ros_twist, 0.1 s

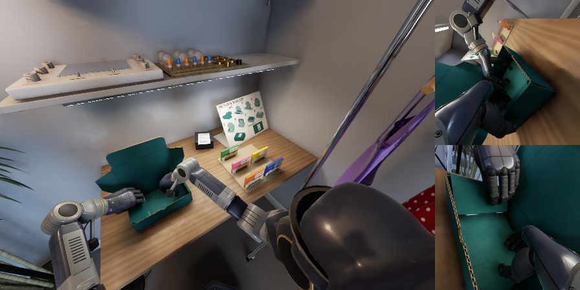R 557 -56 17, 0 0 -100, 77 64 0, 39, tips 14 21 124, 21 77 125, 4 72 125, -12 76 121, -27 78 109. L 558 103 54, 41 -7 -91, -4 99 -10, 39, tips 15 -18 125, 21 -74 125, 4 -69 126, -12 -70 122, -28 -69 109. Base. Camera 101 -44 651, 66 -40 -64, -52 -86 0

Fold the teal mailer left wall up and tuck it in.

right_twist: {linear: {x: -0.001, y: -0.004, z: 0.000}, angular: {x: 0.00, y: 0.00, z: 0.00}}
right_gripper: {position: 0.024}
right_thumb: {thumb_x: 0.000, thumb_y: 0.000, thumb_z: 0.000}
right_index: {index_x: 0.000, index_y: 0.000, index_z: 0.000}
right_middle: {middle_x: 0.001, middle_y: 0.013, middle_z: 0.003}
right_ring: {ring_x: 0.000, ring_y: 0.000, ring_z: 0.000}
right_little: {little_x: 0.000, little_y: 0.000, little_z: 0.000}
left_twist: {linear: {x: 0.009, y: 0.010, z: -0.039}, angular: {x: 0.67, y: -0.20, z: 0.00}}
left_gripper: {position: 0.031}
left_thumb: {thumb_x: 0.000, thumb_y: -0.056, thumb_z: -0.005}
left_index: {index_x: 0.000, index_y: 0.022, index_z: 0.000}
left_middle: {middle_x: -0.001, middle_y: -0.018, middle_z: -0.010}
left_ring: {ring_x: 0.000, ring_y: 0.000, ring_z: 0.000}
left_little: {little_x: 0.000, little_y: 0.000, little_z: 0.000}
cmd_vel: {linear: {x: 0.000, y: 0.000}, angular: {z: 0.00}}
